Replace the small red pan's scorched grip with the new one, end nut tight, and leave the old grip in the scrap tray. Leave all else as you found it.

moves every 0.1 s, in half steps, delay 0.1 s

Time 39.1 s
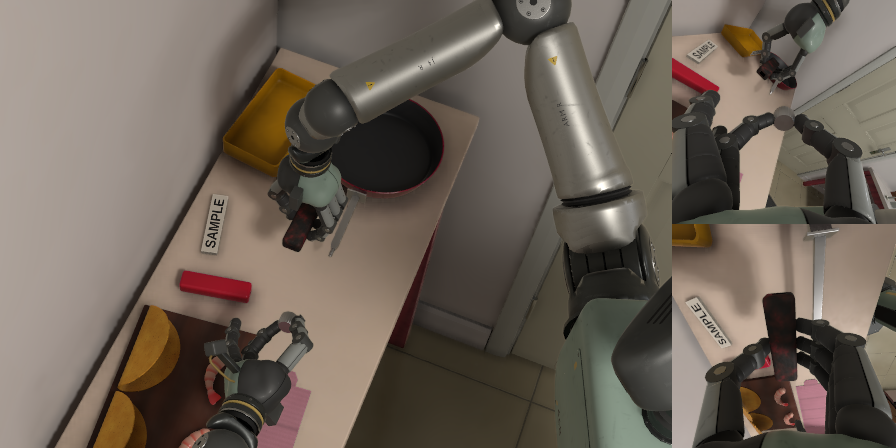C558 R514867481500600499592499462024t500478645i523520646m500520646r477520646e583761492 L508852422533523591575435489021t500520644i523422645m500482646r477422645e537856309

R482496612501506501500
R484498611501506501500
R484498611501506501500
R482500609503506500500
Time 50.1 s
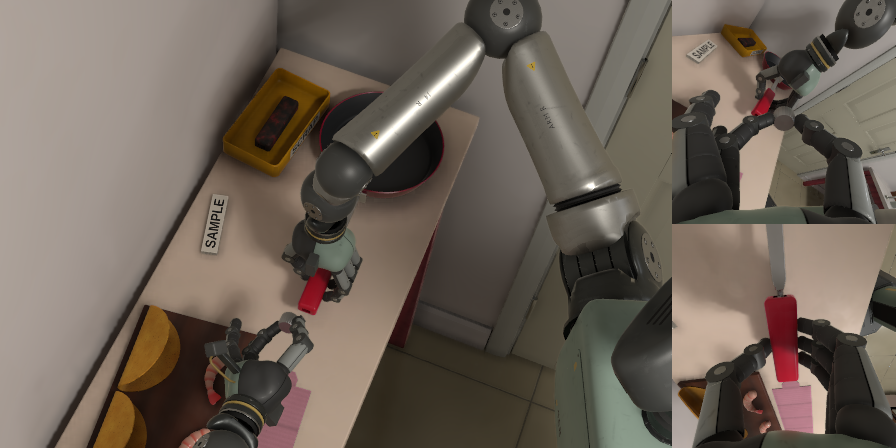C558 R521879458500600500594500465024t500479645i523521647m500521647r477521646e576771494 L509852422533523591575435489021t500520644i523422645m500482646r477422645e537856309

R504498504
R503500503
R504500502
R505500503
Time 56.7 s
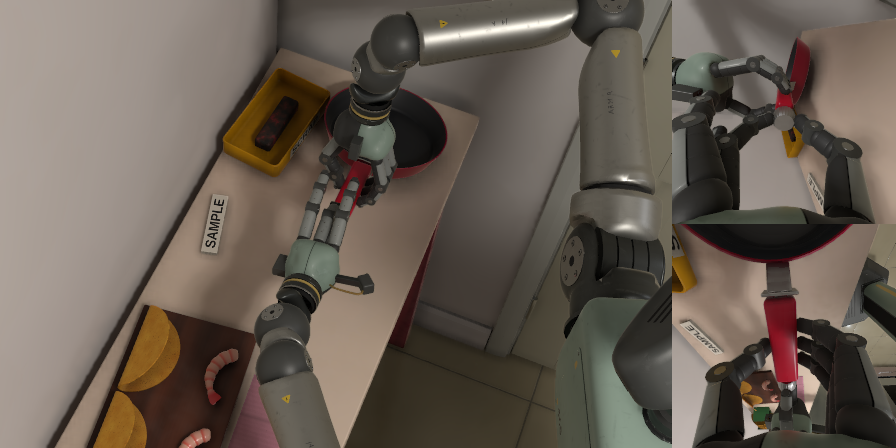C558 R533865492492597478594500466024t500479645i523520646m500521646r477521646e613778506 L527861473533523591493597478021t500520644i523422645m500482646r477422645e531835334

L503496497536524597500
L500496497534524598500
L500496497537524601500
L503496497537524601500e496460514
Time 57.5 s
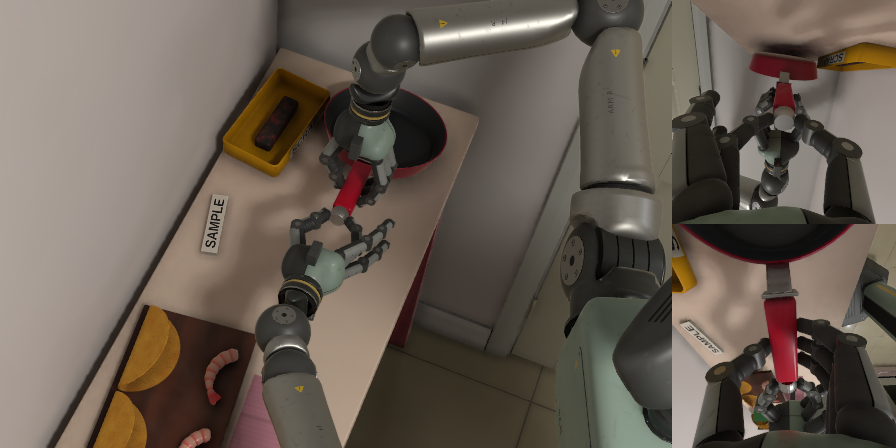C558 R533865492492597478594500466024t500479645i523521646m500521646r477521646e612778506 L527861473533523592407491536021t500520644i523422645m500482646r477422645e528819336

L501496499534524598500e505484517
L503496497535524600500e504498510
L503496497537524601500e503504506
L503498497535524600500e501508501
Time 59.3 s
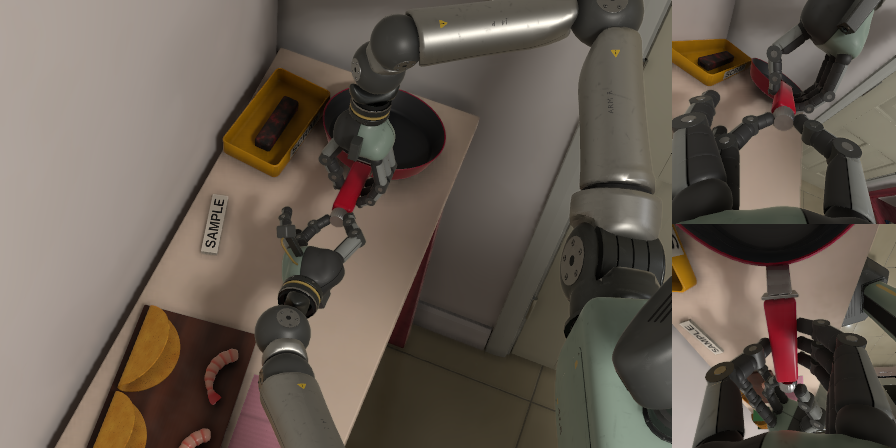C558 R533865492492597478594500466024t500479645i523520646m500521646r477521646e612778506 L527861472533523592586452481021t500520644i523422645m500481646r477422645e528812339

L503498500496498487500
L504498499491494475500t500501500
L503496497483488451500t500501500m500500499
L503498497474482426500t500503500m500498500
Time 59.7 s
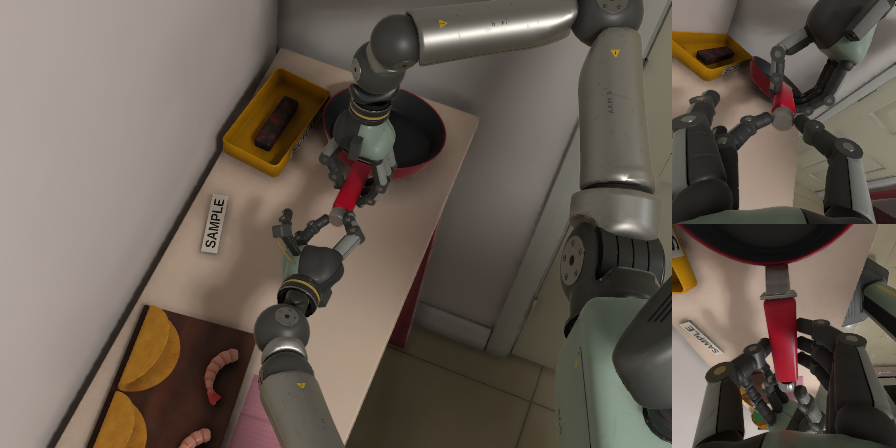C558 R533865492492597478594500466024t500478645i523520646m500521646r477521646e612778506 L527861473533523592581443485025t500521644i523422645m500479646r477422645e528814338

L503498497468478413500t500504500m500497500
L503500497466476405500t500503500
L503498497466476405500
L503498497464476403500i500498499r500498499
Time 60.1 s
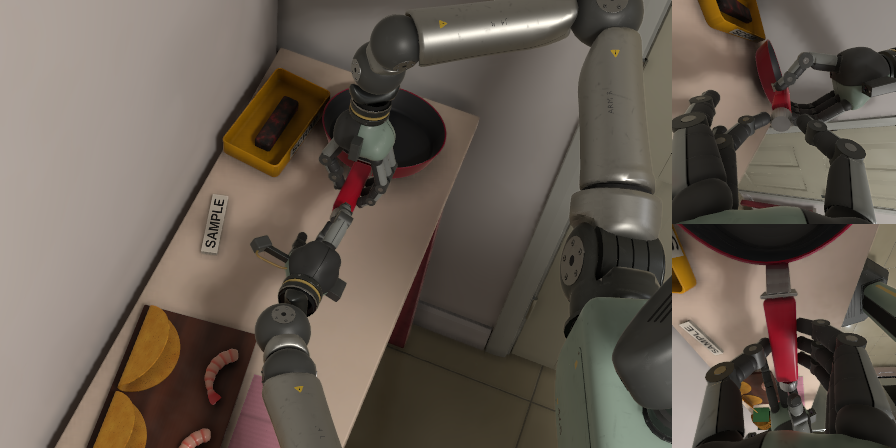C558 R533865492492597478594500466024t500478645i523520646m500520646r477521646e612778506 L527861473533522592531406512031t500524644i523422645m500476646r477422645e528820335

L503498497466476405500t500501500i500488494r500487493
L503498497466476405500
L501498499466476405500t500501500i500485491r500486492
L500498497467476403500i500488492r500488492
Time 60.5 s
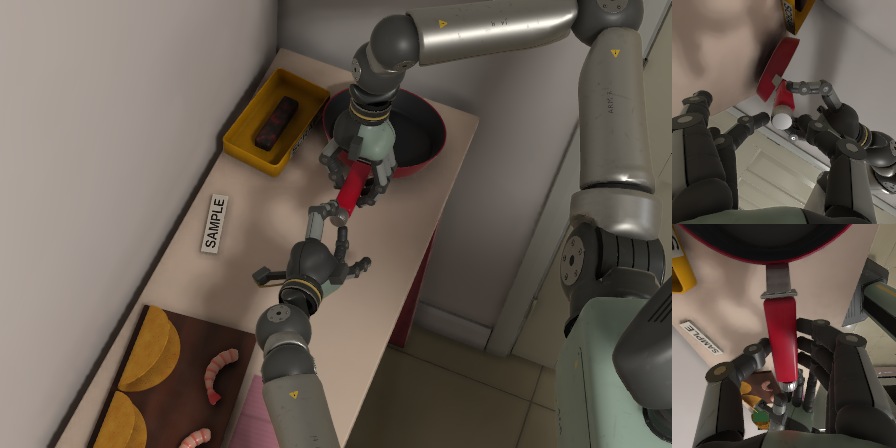C558 R533865492492597478594500466024t500478645i523520646m500520646r477521646e612778506 L527861472533523592457417536032t500525645i523413641m500476646r477413640e529828333

L503498497467476406500t500501500i500489492m500499500r500490492
L503498497466476405500i500493494r500495495
L503498497464476403500i500496496r500496496
L501498499466478405500i500497498
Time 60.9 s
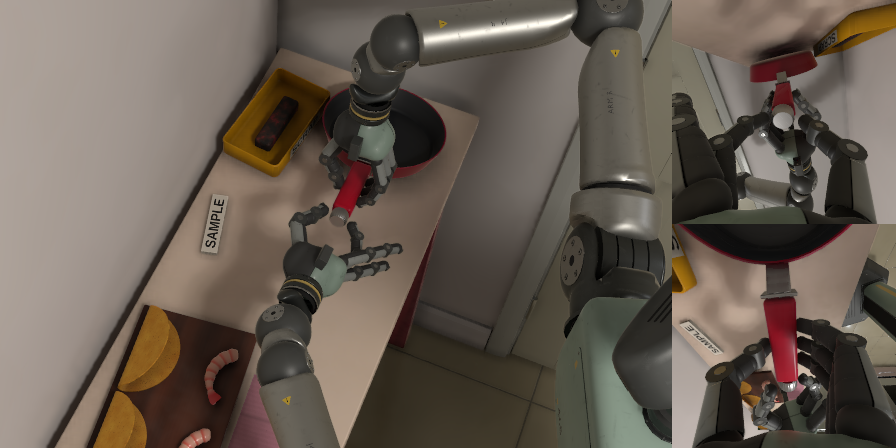C558 R533865492492597478594500466024t500478645i523520646m500520646r477521646e612778506 L527861472533523592409481537034t500526645i523400632m500475646r477402633e532837334

L501498499467476403500r500496497
L504496499467476403500
L503498497464476403500
L503498497464476406500r500496496
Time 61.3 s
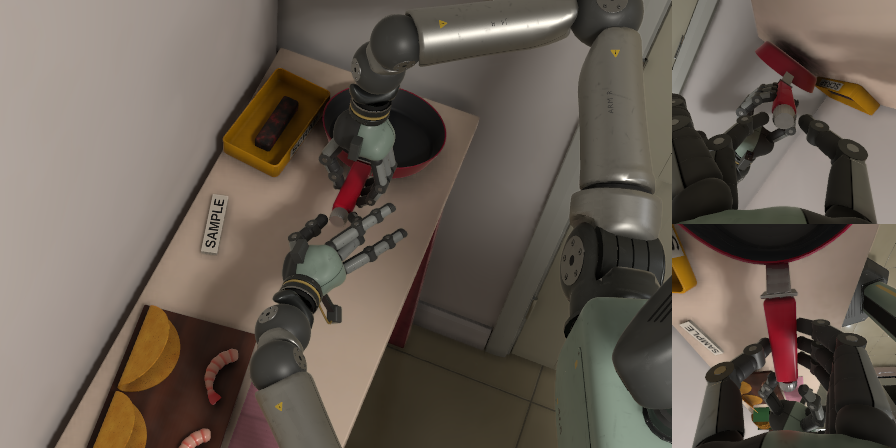C558 R533865492492597478594500466024t500478645i523520646m500520646r477521646e612778506 L527861472533522592419556516034t500526645i523398629m500475646r477402633e536844336

L503498497466476405500
L503498497467476406500r500496497
L503496497466476402500r500498498e510506515
L503498497466476405500r500497497e501496507
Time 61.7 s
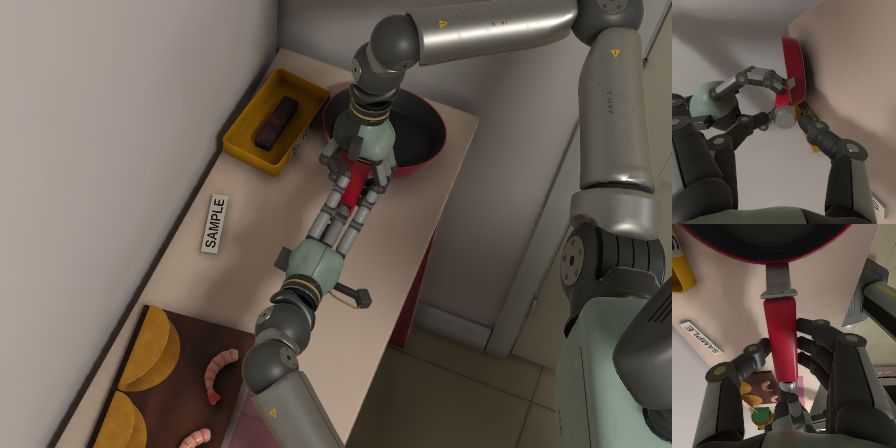C558 R533865492492597478594500466024t500478645i523520646m500520646r477521646e612778506 L527861472533523592478596484034t500526645i523398629m500475646r477400632e541849341

L503498497466476405500e500496506
L503496497467476403500e500496506
L503496497467476403500e498496504
L503498497464476403500e500494506
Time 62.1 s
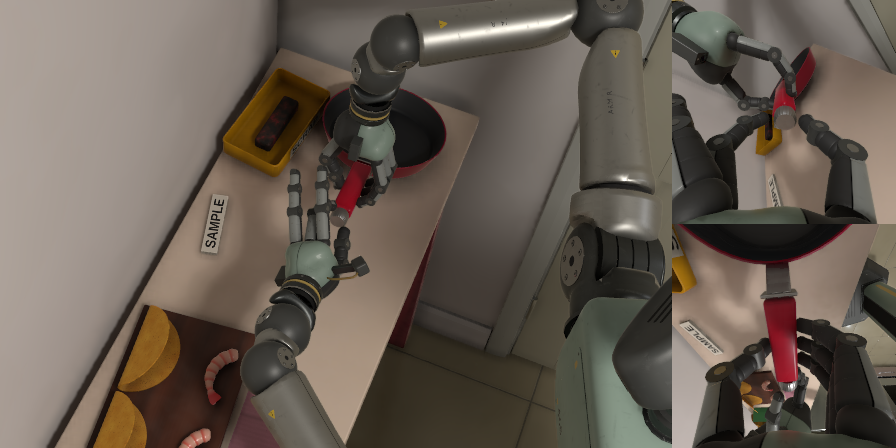C558 R533865492492597478594500466024t500478645i523520646m500520646r477521646e612778506 L527861472533523592551578462034t500526645i523398629m500475646r477398629e541849341

L503498497466476405500e503498506
L503496497466474402500e501498504
L503498497466476405500e500496503
L502498496467476406500e502500509
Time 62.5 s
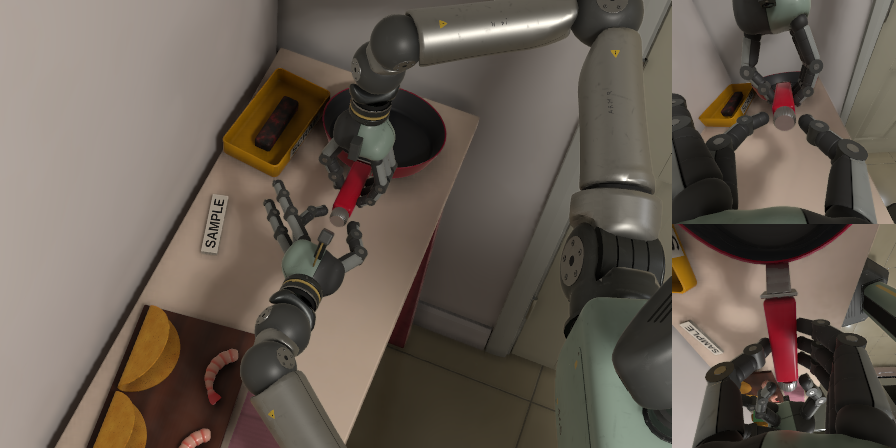C558 R533865492492597478594500466024t500478645i523520646m500520646r477521646e612778506 L527861472533523592593510464034t500526645i523398629m500475646r477397629e541849341

L503496497470478412500e508502512
L503496497473482425500e506498510
L503498497484490458500
hold
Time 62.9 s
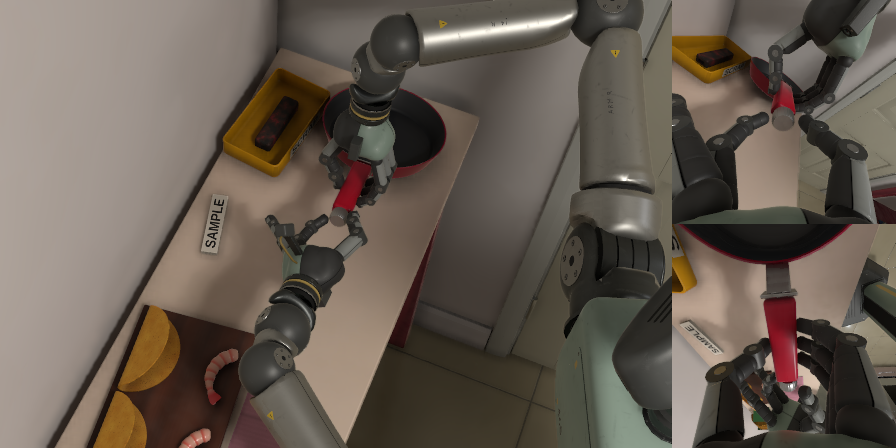C558 R533865492492597478594500466024t500478645i523520646m500520646r477521646e612778506 L527861472534522591581444484034t500526645i523398629m500475646r477397629e542850342

hold
hold
Lt500497500m500503500
L501498499t500496500m500505500
L501498499501500501500
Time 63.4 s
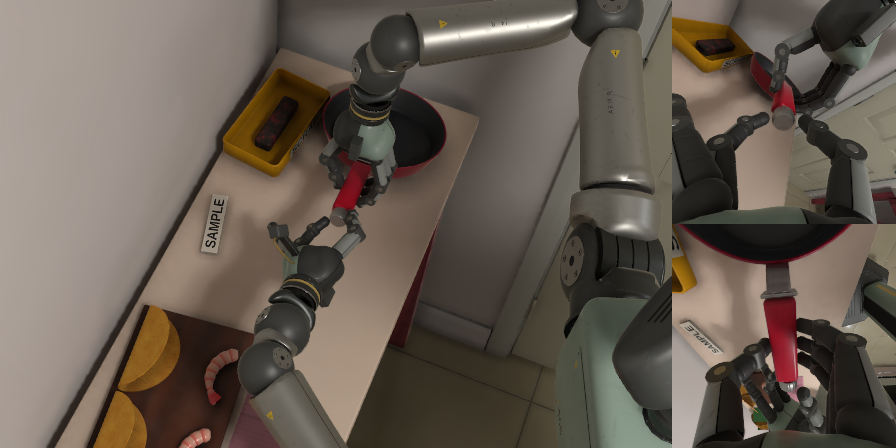C558 R533865492492597478594500466024t500478645i523520646m500520646r477521646e612778506 L527861472534523591578439487032t500525645i523398629m500476646r477397629e542850343

L503498497501500504500t500496500m500505500
L503498497502502509500t500496500m500505500
L503498497505504514500t500496500m500501500
L503498497512508532500t500495499i500502501m500509497r500502502
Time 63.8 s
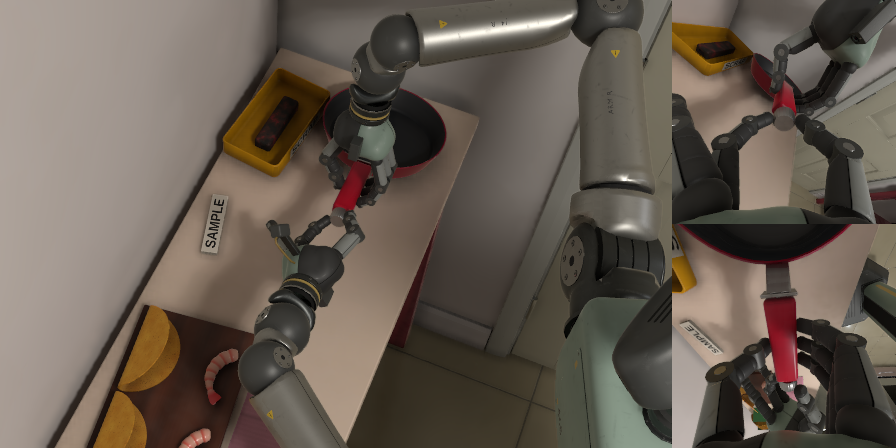C558 R533865492492597478594500466024t500478645i523520646m500520646r477521646e612778506 L527861472533523591581443485024t500522645i523398629m500480647r477397629e542850343

L503498497520512552500t500489496i500506505m500518493r500506505
L503498497526518571500t500485494i500506505m500525489
L503498497532522587500i500506505r500506505e478474485
L503498497533524594500t500483493i500506505m500526488r500506505
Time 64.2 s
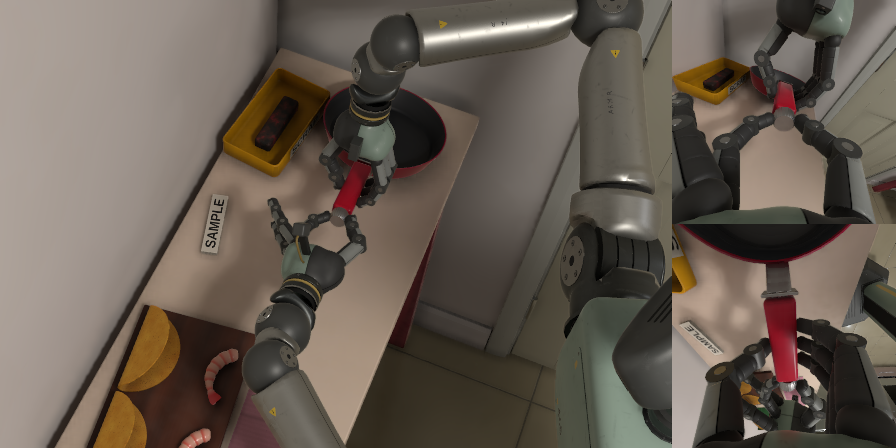C558 R533865492492597478594500466024t500478645i523520646m500520646r477521646e612778506 L527861473533523592594486469021t500521644i523403634m500482646r477402633e540848340

L502498496534524595500t500481493i500507505m500527488r500507505
L502498496534524595500i500507504r500507505
L503498497534522593500i500507504r500507504
L503496497533522591500i500507504m500528487r500507504
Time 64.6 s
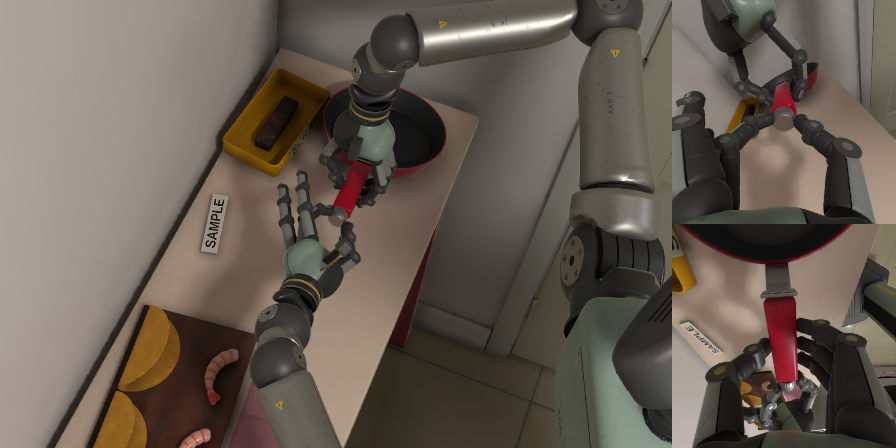C558 R533865492492597478594500466024t500478645i523520646m500520646r477521646e612778506 L527861473533523592570559460021t500520644i523411639m500482646r477410639e535842336

L503496497533524594500i500507504r500506503e482462495
Ri500485495r500486495 L503496497534524595500i500507504r500506503
L501498499534524595500r500506503
L501498499533524594500
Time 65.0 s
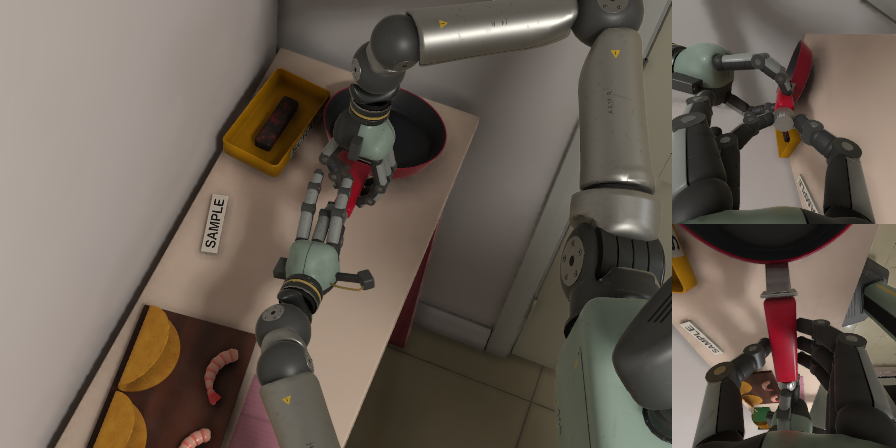C558 R533865492492597478594500466024t500478645i523520646m500520646r477521646e612778506 L527861473533522592504597475021t500520645i523419644m500482646r477418643e532836334

L503496497533522594500
L503496497534522593500e491462505
L501496499534524595500
L501496499534524595500
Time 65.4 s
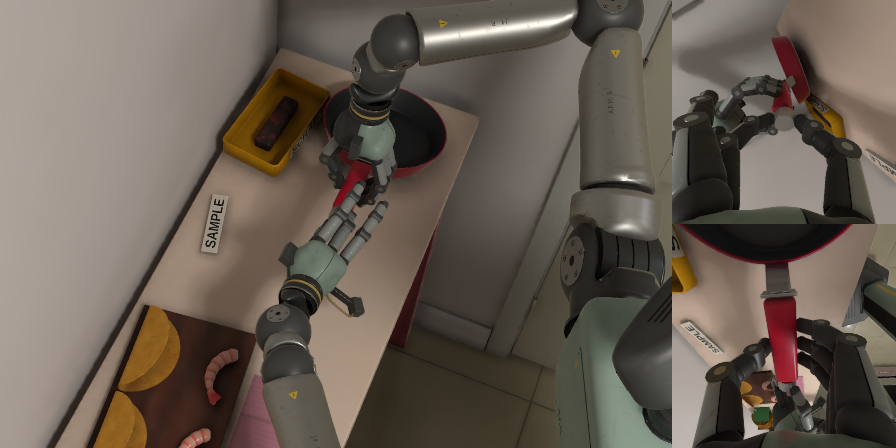C558 R533865492492597478594500466024t500478645i523520646m500520646r477521646e612778506 L527861473533522592437577504021t500520645i523421645m500482646r477421645e529828333

L503496497534522593500
L503496497533522594500
L503496497533522594500
L503496497534522593500e504466526
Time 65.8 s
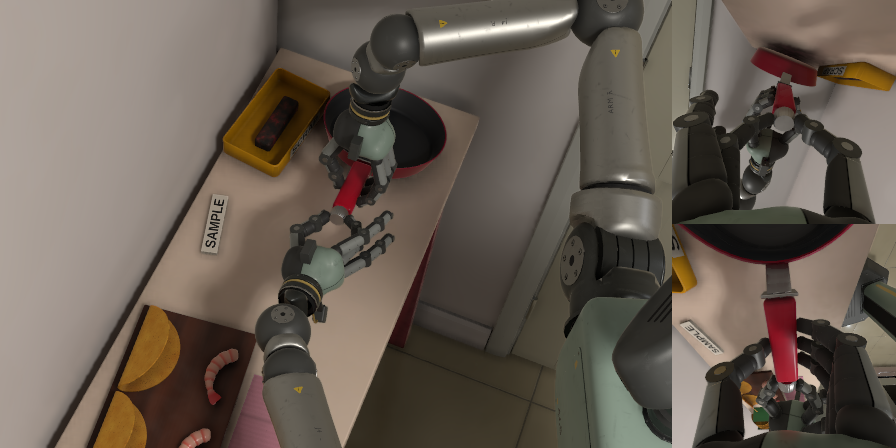C558 R533865492492597478594500466024t500478645i523520646m500520646r477521646e612778506 L527862473533523592406513531021t500520645i523421645m500482646r477421645e528821335

L501496499534524595500e505474520
L501496499534524595500e505490514
L503496497534522593500e503500506
L504496499534522595500e503502506
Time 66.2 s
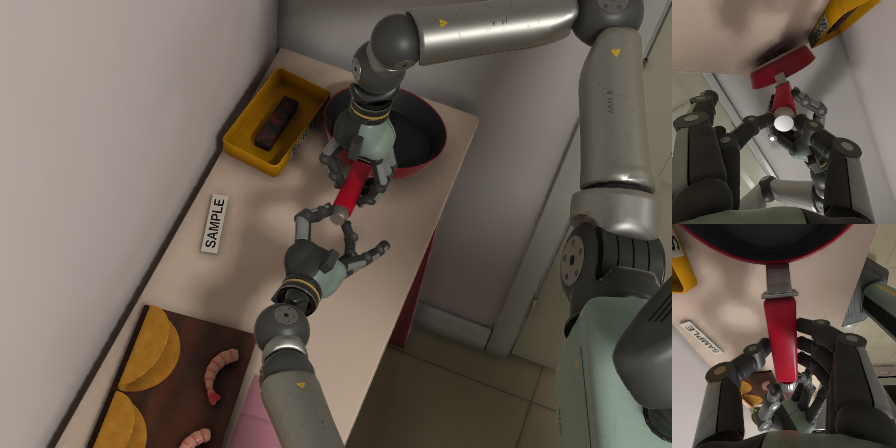C558 R533865492492597478594500466024t500478645i523520646m500520646r477521646e613778506 L527862473533523591430441540021t500520645i523421645m500482646r477421645e528815338

L503496497534522595500e503506506
L503496497534524595500e503502506
L504498499534524595500e503504506
L504498499533522594500e503506506
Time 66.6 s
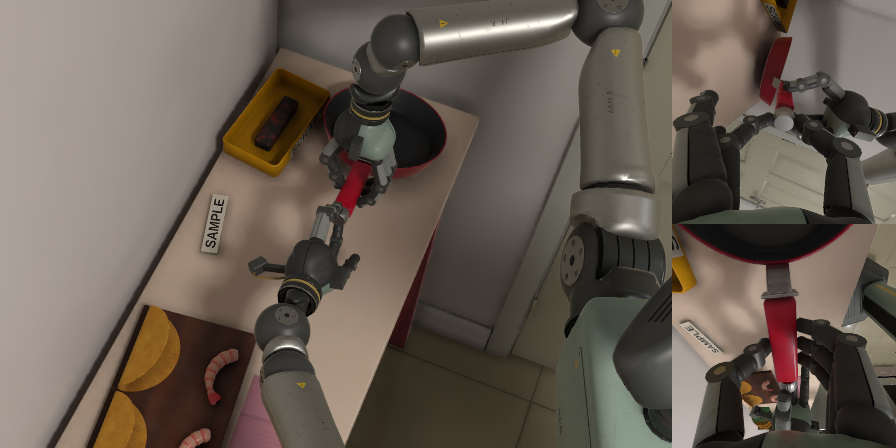C558 R533865492492597478594500466024t500478645i523520646m500521646r477521646e612778507 L527861473533523592495403526020t500520645i523421645m500482646r477421645e529815338

L504496499534522595500e503506506
L504496499533524594500e501506501
L504498499533524594500e503504506
L503498497531520582500
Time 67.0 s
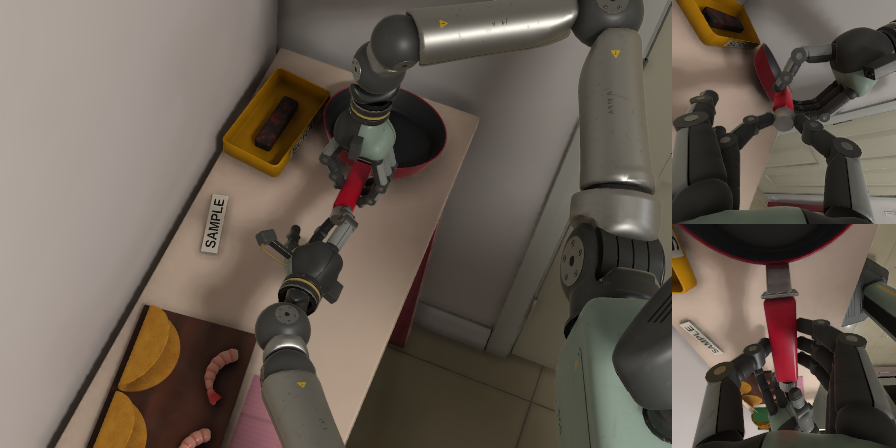C558 R533865492492597478594500466024t500478645i523520646m500521646r477521646e613778506 L527861473533523591563423496020t500520645i523421645m500482646r477421645e528815338

L503496497526516568500
L504496499515510540500
hold
hold
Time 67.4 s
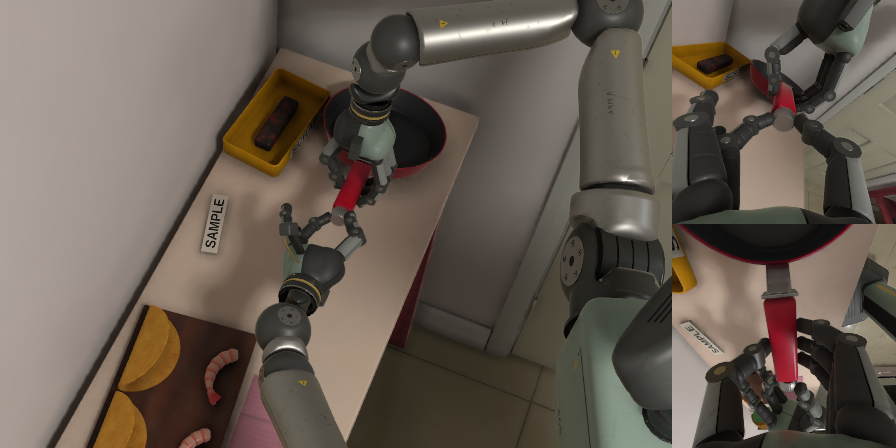C558 R533865492492597478594500466024t500478645i523520646m500521646r477521646e613778506 L527861473533523592587456479020t500520645i523421645m500482646r477421645e529812340

Lt500486495i500501500m500521492r500501500
L501498499499500496500t500495499m500507498
L503498497495498488500t500501500i500499500m500501500r500499500
L503498497491494475500i500499500m500500499r500499500
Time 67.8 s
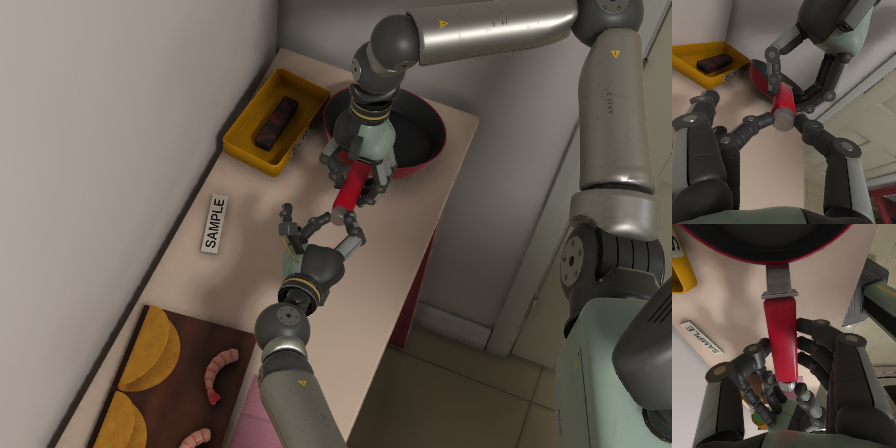C558 R533865492492597478594500466024t500478645i523520646m500520646r477521646e613778506 L527861473534523591586454480022t500521645i523422645m500481646r477422645e529813340

L501498499483486451500t500501500m500500499
L503498500474482426500t500501500
L504498499470478412500t500503500m500498500
L503500497466476405500t500504500i500493496m500495501r500492496
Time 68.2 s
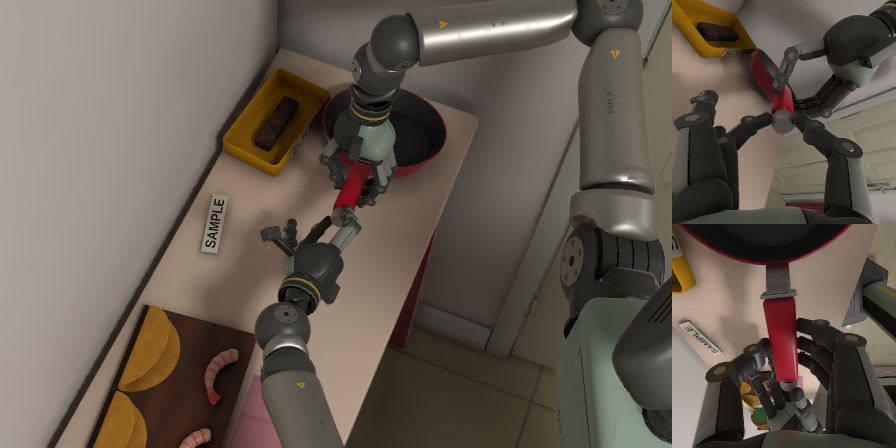C558 R533865492492597478594500466024t500478645i523520646m500521646r477521646e612778506 L527861473533522592559420498025t500522645i523420645m500479646r477421645e528816338

L504498496466478405500t500504500i500487493m500495501r500486492
L502498496466476405500i500483489m500495501r500486492
L500498497464476403500i500486490m500499500r500488492
L503498497465476400500i500492493r500491493
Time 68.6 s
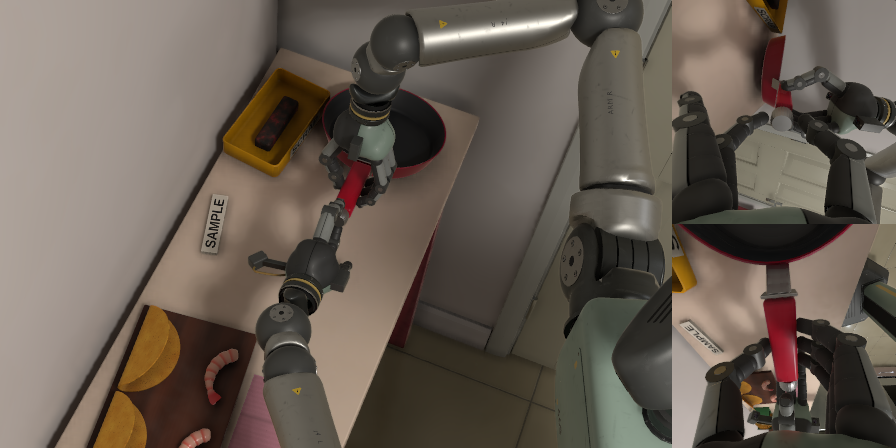C558 R533865492492597478594500466024t500478645i523520646m500520646r477521646e612778506 L527861473533523592488405528034t500526645i523406637m500474647r477407637e528824334

L503498497466476405500i500493494
L501498499466476405500i500493494r500496496
L500498497464476403500i500495495
L503498497464476403500r500496496
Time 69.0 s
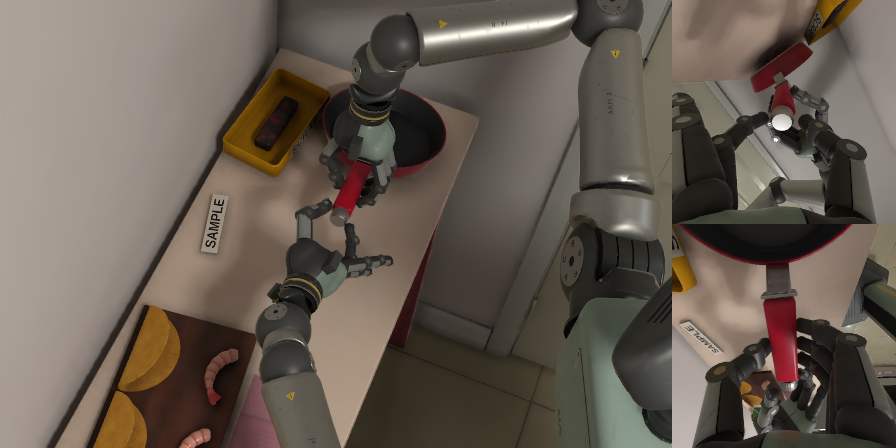C558 R533865492492597478594500466024t500478645i523520646m500520646r477521646e613778506 L527861473533523592424449540034t500526645i523400632m500474647r477402633e530832334

L503498497466476405500i500498498r500496496
L501498499466476405500r500496497
L504496499466476405500
L504496499466476402500
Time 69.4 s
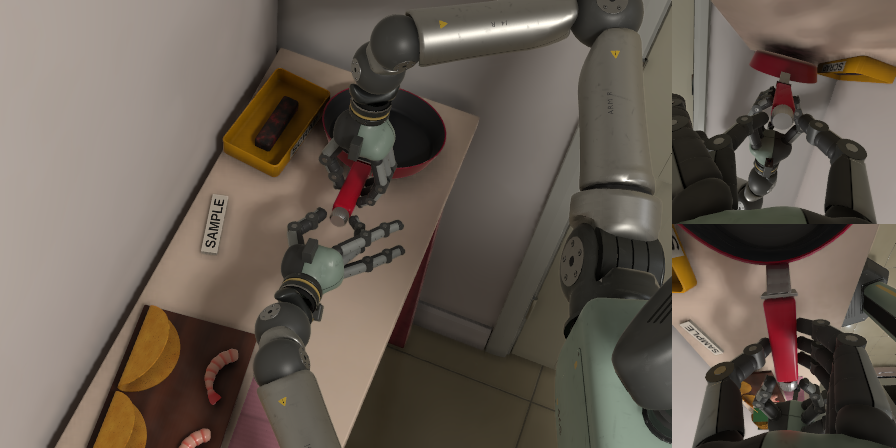C558 R533865492492597478594500466024t500478645i523520646m500520646r477521646e612778506 L527861473533523592407525527034t500526645i523397629m500474647r477402633e533839335

L500498497466476405500r500496496
L503498497466476405500
L503498497466476405500r500496497
L503498497466476402500r500497498
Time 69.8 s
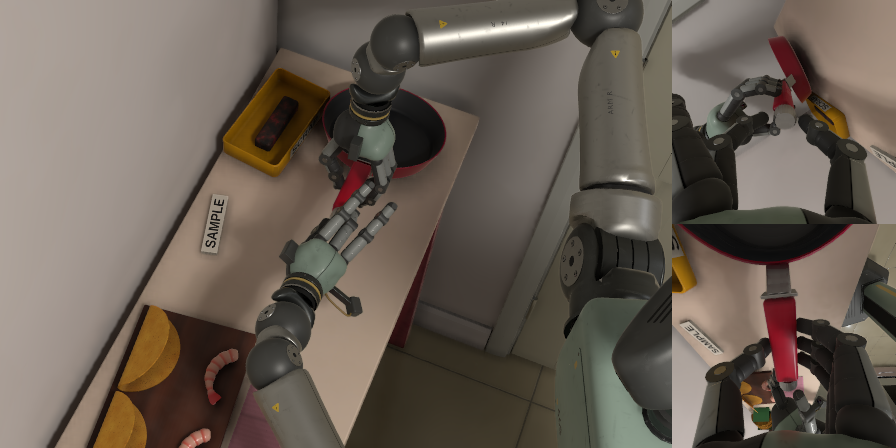C558 R533865492492597478594500466024t500478645i523520646m500520646r477521646e612778506 L527861473533523592448585498034t500526645i523397629m500474647r477401632e538846339

L504496499467476403500r500497497e513506518
L503498497466476405500e504498507
L502496496464476403500e500494506
L503496497466476405500r500497497e498494504
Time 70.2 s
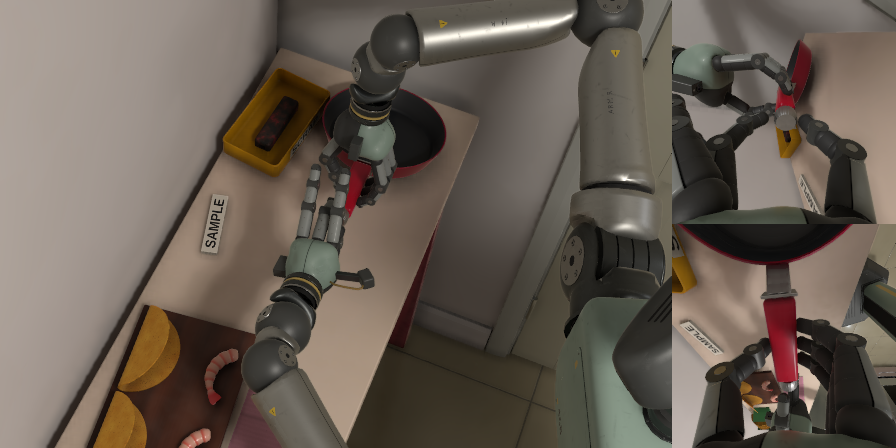C558 R533865492492597478594500466024t500478645i523520646m500520646r477521646e612778507 L527861473533523592522593469034t500526645i523397629m500474647r477400631e541849341

L503496497467476403500e501496507
L503498497466474402500e503500506
L503498497465474400500e500496506
L503498497466476405500e498494504
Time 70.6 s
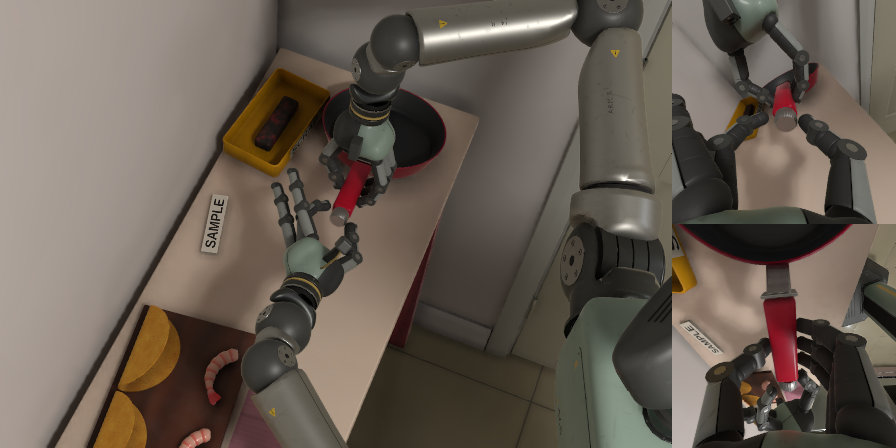C558 R533865492492597478594500466024t500478645i523520646m500520646r477521646e612778507 L527861473533523592582542460034t500526645i523397629m500474647r477400632e541849342

L502498496466476405500e498494504
L503496497466476405500e502498509
L501496499471478413500
L503498497473480425500e506502510
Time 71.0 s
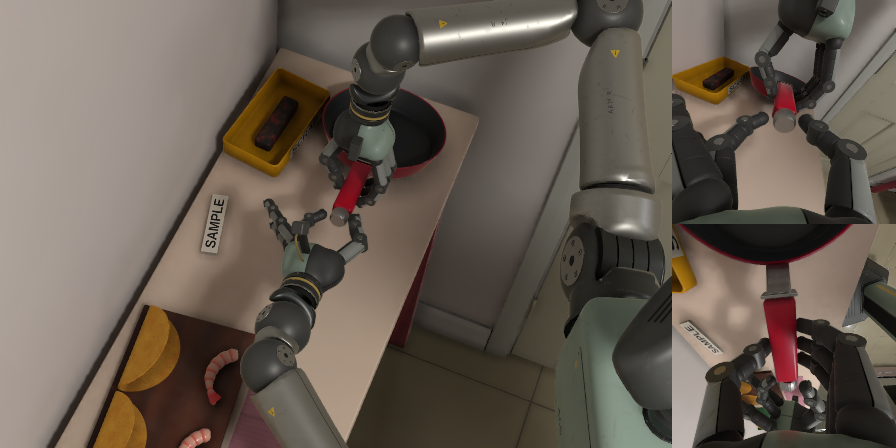C558 R533865492492597478594500466024t500478645i523520646m500520646r477521646e612778507 L527861473533523591591467475034t500526645i523397629m500474647r477400632e541849342

L503498497484488455500
hold
hold
L503496497500500500500
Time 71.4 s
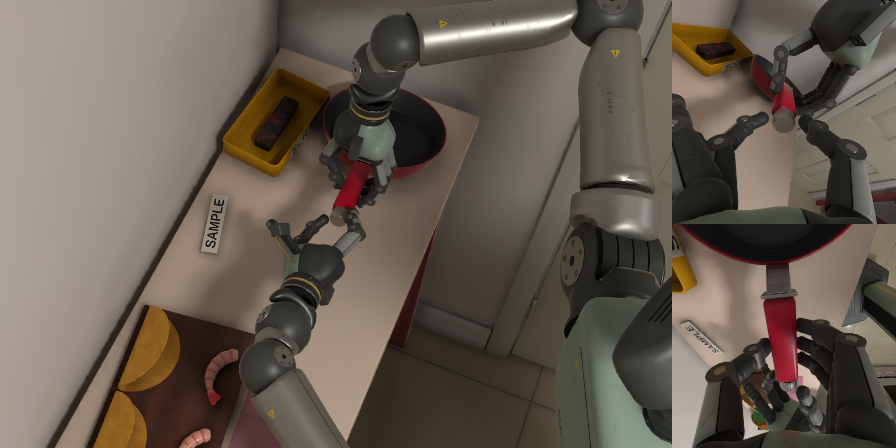C558 R533865492492597478594500466024t500478645i523520646m500520646r477521646e612778507 L527861473533523592580441486034t500526645i523397629m500474647r477400632e542850343

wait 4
L503500495t500496500m500504500r500497498
L505502493501500501500t500495500m500505500
Lt500495500m500505500
L503500497501502504500t500495500m500505500
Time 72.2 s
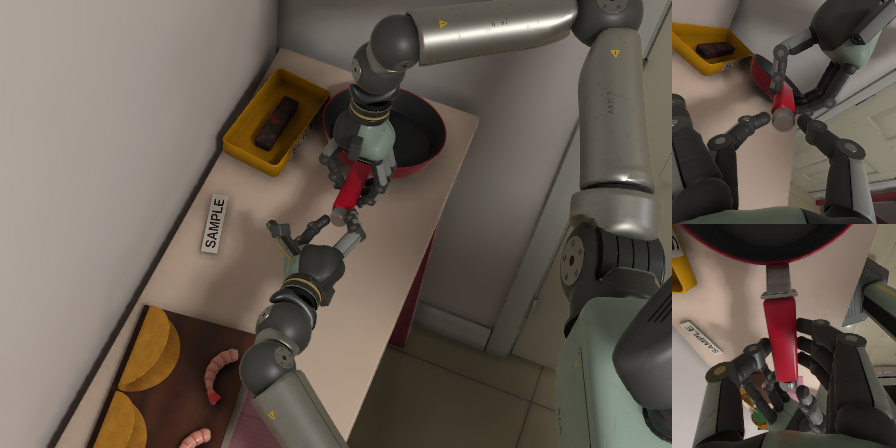C558 R533865492492597478594500466024t500478645i523520646m500520646r477521646e612778507 L527861473533522592580442486029t500524645i523397629m500477647r477399630e543850342

L503498497502502509500t500495500m500505500
L503498497505504514500t500495498i500501501m500508497
L503498497512508532500t500485494i500505504m500523490r500505504
L501498499518512551500t500476489i500506505m500535481r500506505
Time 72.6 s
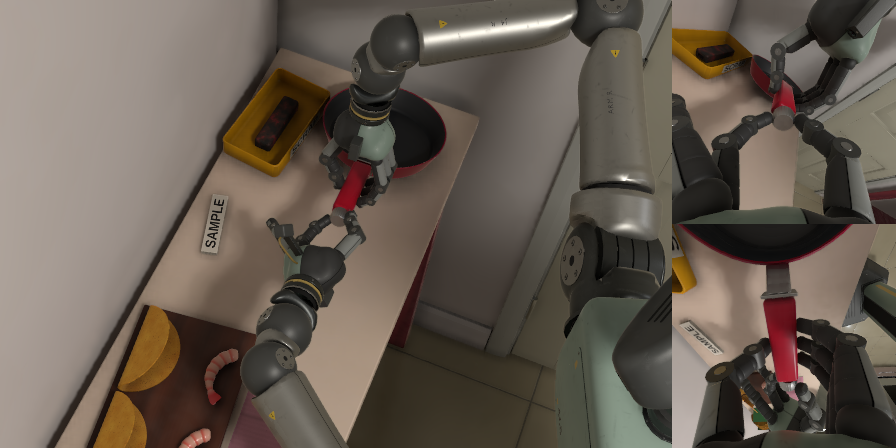C558 R533865492492597478594500466024t500478645i523520646m500520646r477521646e612778507 L527861473533523592583447483024t500521645i523397629m500480647r477398629e542850342

L500498497524518569500t500474487i500506505m500538478r500506505
L500498497528520579500t500474487i500506505r500506505e478474487
L502498496529520584500i500506505r500506505
L502498496532522587500i500507505r500507505
